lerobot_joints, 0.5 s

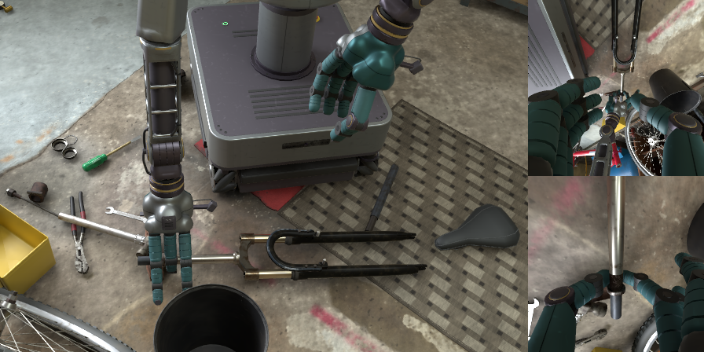R joints 39 118 -18 43 -31 -9 6, 532 -409 58, 29 -4 -96, 96 -5 29, 11, tips 0 -22 231, 37 125 232, 0 17 233, -37 134 229. L joints -15 74 -15 114 122 13 64, 502 -16 512, 0 -28 -96, 100 -7 3, 58, tips 0 45 232, 37 -42 234, 0 -42 235, -37 -41 234. Torso joints 20. Camera 1372 -420 1402, -62 18 -76, 20 98 7
{"right_j1.pos": 38.9, "right_j2.pos": 118.2, "right_j3.pos": -18.4, "right_j4.pos": 42.5, "right_j5.pos": -30.9, "right_j6.pos": -9.1, "right_j7.pos": 5.6, "right_grip.pos": 5, "right_thumb_x.pos": 0.0, "right_thumb_y.pos": -21.9, "right_thumb_z.pos": 230.9, "right_index_x.pos": 36.8, "right_index_y.pos": 124.6, "right_index_z.pos": 232.1, "right_middle_x.pos": 0.0, "right_middle_y.pos": 17.3, "right_middle_z.pos": 233.1, "right_ring_x.pos": -36.8, "right_ring_y.pos": 134.0, "right_ring_z.pos": 229.2, "left_j1.pos": -14.7, "left_j2.pos": 73.6, "left_j3.pos": -15.0, "left_j4.pos": 114.0, "left_j5.pos": 121.6, "left_j6.pos": 12.9, "left_j7.pos": 63.5, "left_grip.pos": 29, "left_thumb_x.pos": 0.0, "left_thumb_y.pos": 44.6, "left_thumb_z.pos": 231.6, "left_index_x.pos": 36.8, "left_index_y.pos": -41.6, "left_index_z.pos": 234.3, "left_middle_x.pos": 0.0, "left_middle_y.pos": -41.9, "left_middle_z.pos": 234.6, "left_ring_x.pos": -36.8, "left_ring_y.pos": -41.1, "left_ring_z.pos": 234.4, "t1.pos": 20.0}

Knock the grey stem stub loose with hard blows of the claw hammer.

{"right_j1.pos": 38.3, "right_j2.pos": 117.7, "right_j3.pos": -18.9, "right_j4.pos": 43.6, "right_j5.pos": -29.6, "right_j6.pos": -9.6, "right_j7.pos": 5.3, "right_grip.pos": 3, "right_thumb_x.pos": 0.0, "right_thumb_y.pos": -22.9, "right_thumb_z.pos": 230.9, "right_index_x.pos": 36.9, "right_index_y.pos": 124.5, "right_index_z.pos": 232.1, "right_middle_x.pos": 0.0, "right_middle_y.pos": 18.5, "right_middle_z.pos": 233.2, "right_ring_x.pos": -36.9, "right_ring_y.pos": 135.0, "right_ring_z.pos": 229.2, "left_j1.pos": -14.7, "left_j2.pos": 73.1, "left_j3.pos": -14.9, "left_j4.pos": 114.3, "left_j5.pos": 121.4, "left_j6.pos": 12.7, "left_j7.pos": 63.6, "left_grip.pos": 29, "left_thumb_x.pos": 0.0, "left_thumb_y.pos": 45.5, "left_thumb_z.pos": 231.1, "left_index_x.pos": 36.9, "left_index_y.pos": -42.1, "left_index_z.pos": 234.1, "left_middle_x.pos": 0.0, "left_middle_y.pos": -42.2, "left_middle_z.pos": 234.3, "left_ring_x.pos": -36.9, "left_ring_y.pos": -41.5, "left_ring_z.pos": 234.5, "t1.pos": 16.4}
